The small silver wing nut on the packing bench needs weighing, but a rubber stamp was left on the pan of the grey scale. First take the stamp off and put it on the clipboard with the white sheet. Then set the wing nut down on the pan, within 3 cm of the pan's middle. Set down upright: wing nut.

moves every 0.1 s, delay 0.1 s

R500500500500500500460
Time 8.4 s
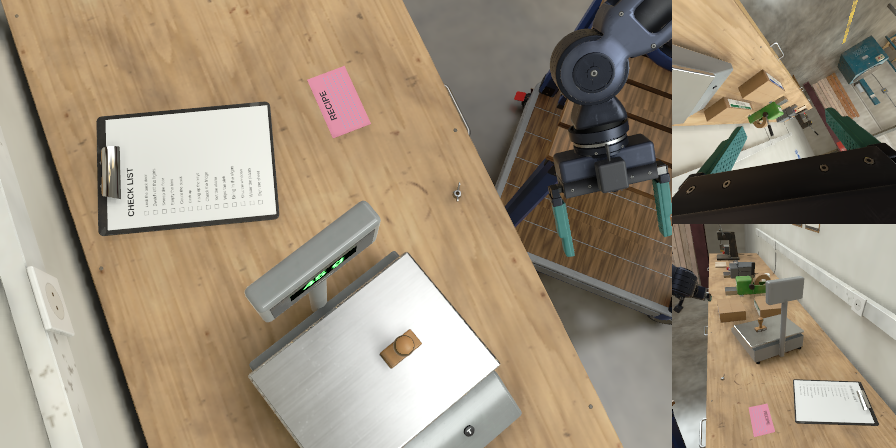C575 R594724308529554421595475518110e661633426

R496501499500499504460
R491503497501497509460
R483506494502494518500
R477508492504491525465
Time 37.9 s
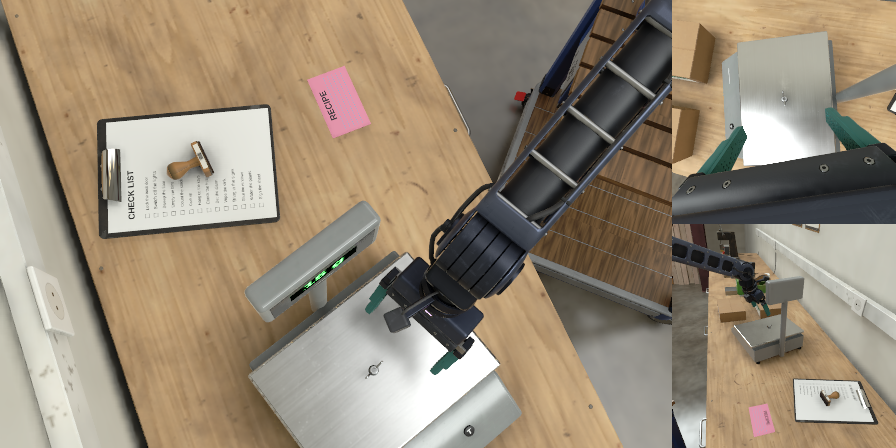C575 R526748279472591469426500568110e621656387

hold
hold
hold
hold
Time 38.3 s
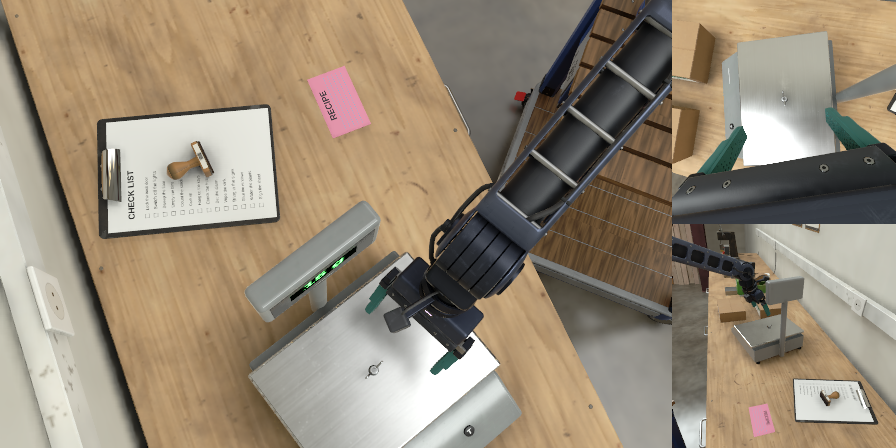C575 R526748279472591469426500568110e621656387

done
